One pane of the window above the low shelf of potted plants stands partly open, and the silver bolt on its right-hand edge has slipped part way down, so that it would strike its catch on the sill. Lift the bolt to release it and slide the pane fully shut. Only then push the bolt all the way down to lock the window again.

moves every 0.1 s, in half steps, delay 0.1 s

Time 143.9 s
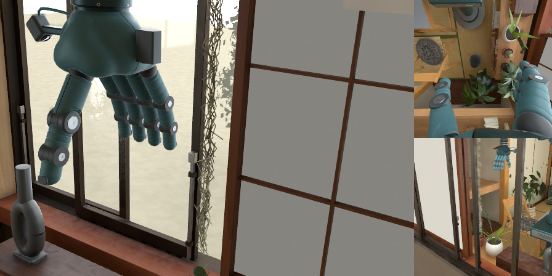C519 R474544370500600500552500585126t500424645i535574647m512574647r488574647l465574647

hold
R501510510501496503500
R502524526500488507500
R506542542501478513500
R508558558502470516500
R507568567501466517500
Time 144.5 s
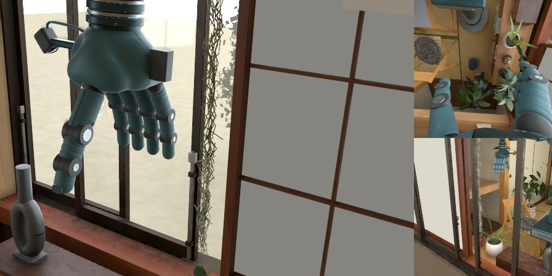C519 R474550377493600500542503591126t500424645i535574647m512574647r488574647l465574647

R505568568501466517500
R505570568501466517500
R503570569501466517500
R500568569500464514500
R498570573500464514500
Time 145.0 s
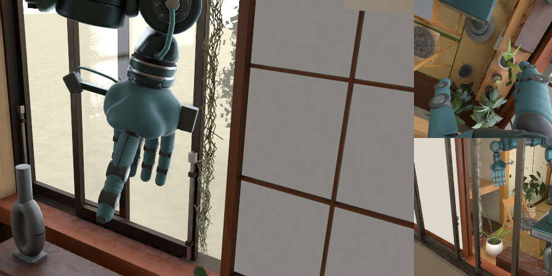C519 R475568396478597496511506599126t500424645i535574647m512574647r488574647l465574647

R494566575501464513500
R493566577501462510500
R489564582502462508500
R484558583501464506500
R477554586501462503500
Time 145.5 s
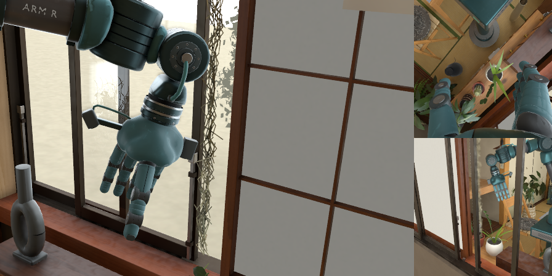C519 R473586416471595487476505597126t500424645i535574647m512574647r488574647l465574647

R472548587501462498500
R468542585502462494500
R465536582504462491500
R466532581505464489500
R472530580504466486500
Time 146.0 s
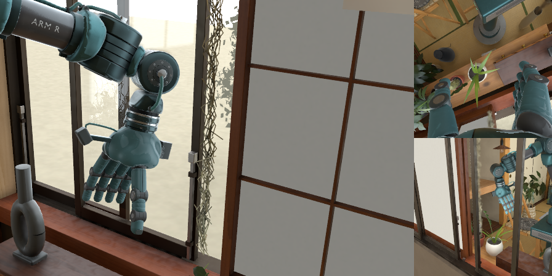C519 R465598439481596479443506582126t500424645i535574647m512574647r488574647l465574647

R477530576507466483500
R481528573509466482500
R484524571509466482500
R489520567509468482500
R492520564510468481500
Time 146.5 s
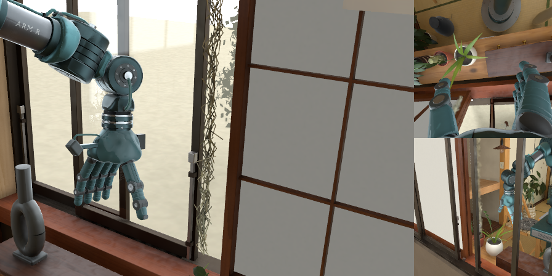C519 R460605459502598482422513561126t500424645i535574647m512574647r488574647l465574647

R495518562512468479500
R499514559512468479500
R503512554512470479500
R508512550512470479500
R513508547513472477500
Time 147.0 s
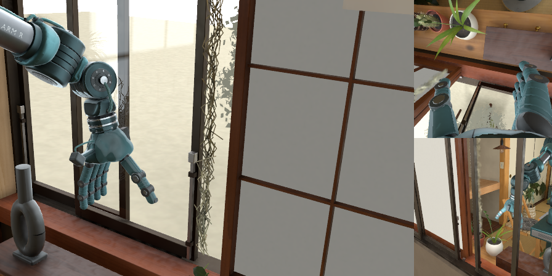C519 R460610475524597495411524538126t500424645i535574647m512574647r488574647l465574647

R517506543511472476500
R521504538511472476500
R524502533512472474500
R528500530510472473500
R528498526509474472500
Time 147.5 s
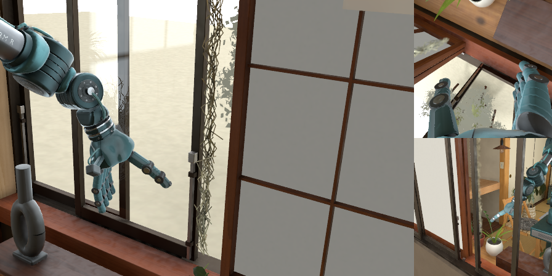C519 R466611486544589514411542518126t500424645i535574647m512574647r488574647l465574647

R526496519510476471500
R522492517510476471500
R520492513508476469500
R515490510508478469500
R508488505508478469500
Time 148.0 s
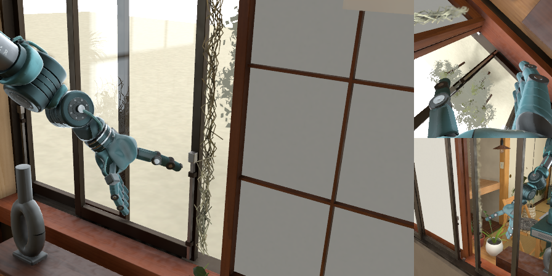C519 R473609491561573532423564502126t500424645i535574647m512574647r488574647l465574647

R505488503507480471500
R502490501505486477500
R498492499503492485500
hold
hold
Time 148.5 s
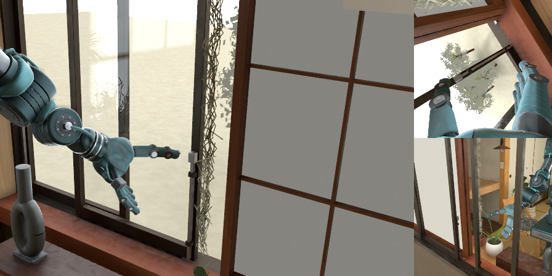C519 R473606492569558544437578496126t500424645i535574647m512574647r488574647l465574647

hold
R508526510494492494500
R515550522487484487500
R519562529484480480500
R523560534482478476500
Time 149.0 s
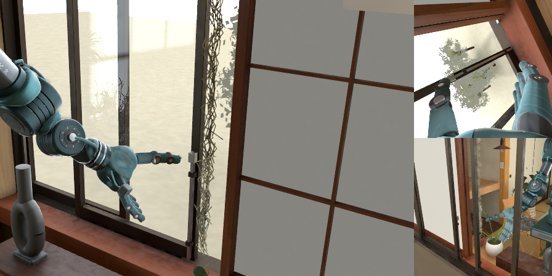C519 R475612495569556545443581487126t500424645i535574647m512574647r488574647l465574647

R522548531483480479500
R520530528485482483500
R523512523490490489500
R525504516
R521500512
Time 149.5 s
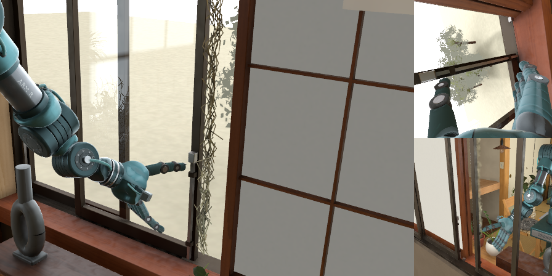C519 R482621503571551549459586469126t500424645i535574647m512574647r488574647l465574647

R516500505
R509492501
R506482499
R504478498
R504478498
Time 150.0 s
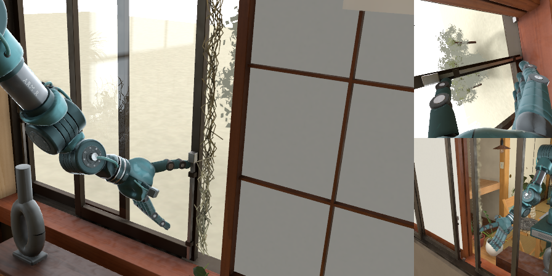C519 R484620504571551549459586469126t500427646i535574647m512574647r488574647l465574647

R503474499t500494498
R503472499t500491496
R504470498t500487494
R504468498504500498500t500482492
R504466498t500476490
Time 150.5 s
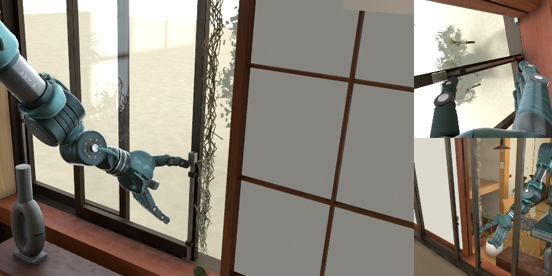C519 R484616504570553548458585467116t500440650i535574647m512574647r488574647l465574647

R504466498t500473488
R504472498t500470487
Rt500469485
R506480499t500466483
Rt500465481
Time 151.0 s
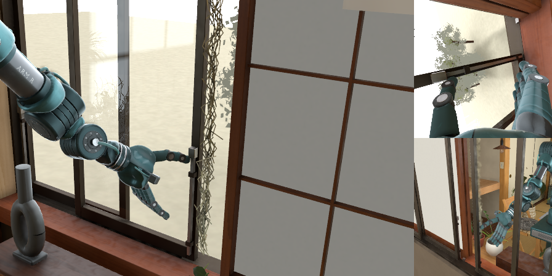C519 R484613504569554548458584466118t500437649i535574647m512574647r488574647l465574647

R507482500506506494500t500463480
R511498498504516498500t500462478
R517514497502528501500t500461477
R527518491501534503500t500464477
R537510488499534504500
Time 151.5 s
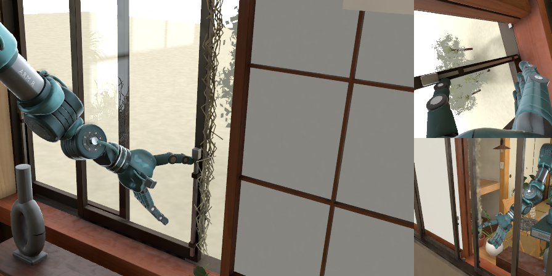C519 R485617503573556538452583471126t500422643i535574647m512574647r488574647l465574647

R547498483498534506500t500477484
R554490480498536506500t500483488
R559484479499536509500t500487491
R558482481499534509500t500490493
R554484483499534509500t500492495
